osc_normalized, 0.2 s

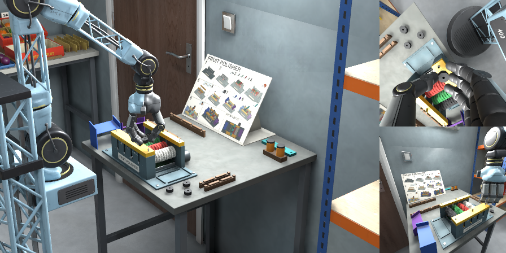R 396 -93 167, -1 1 -100, -76 65 1, 21, tips 0 -21 175, 30 15 176, 0 23 179, -30 15 176. Base. Camera -761 -1801 1104, 57 72 -40, 78 -62 0

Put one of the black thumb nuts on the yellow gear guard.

[-0.001, 0.000, -0.016, 0.000, 0.001, 0.062, 0.92, 0.000, 0.000, 0.000, 0.000, 0.000, 0.000, 0.000, 0.000, 0.000, 0.000, 0.000, 0.000, 0.000, 0.000, 0.000]
